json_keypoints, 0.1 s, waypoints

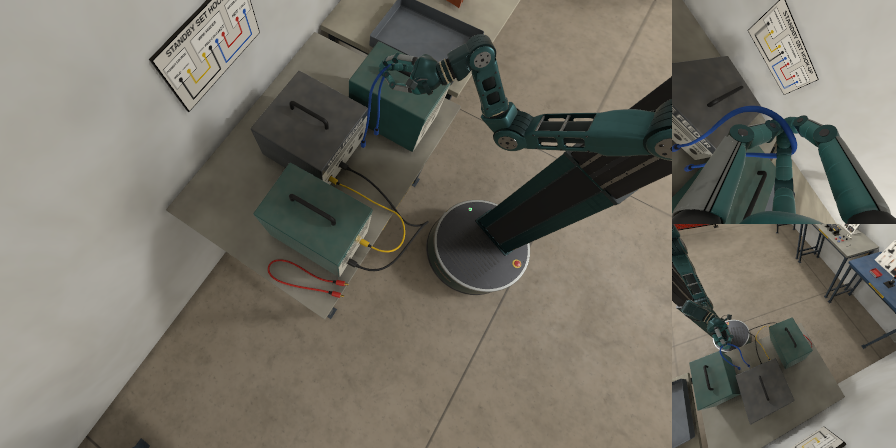R 402 -571 1334, 43 -86 -29, -71 -52 48, 0, tips 0 -6 153, 6 3 152, -5 3 151. Base. Camera 880 -76 2102, -14 -25 -96, -83 56 -3
{"arm": {"points": [350.7, -468.6, 1368.2, 409.1, -566.3, 1328.9, 394.8, -576.6, 1338.4], "thumb": [0.0, -5.6, 152.6], "index": [5.6, 3.2, 152.4], "middle": [-5.4, 3.1, 150.9]}, "base": [0.0, 0.0, 0.000]}

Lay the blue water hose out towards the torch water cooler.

{"arm": {"points": [371.1, -526.6, 1355.1, 440.5, -613.9, 1300.9, 395.5, -645.6, 1330.2], "thumb": [0.0, 24.6, 130.9], "index": [-29.7, -16.3, 119.1], "middle": [26.1, -15.0, 121.3]}}
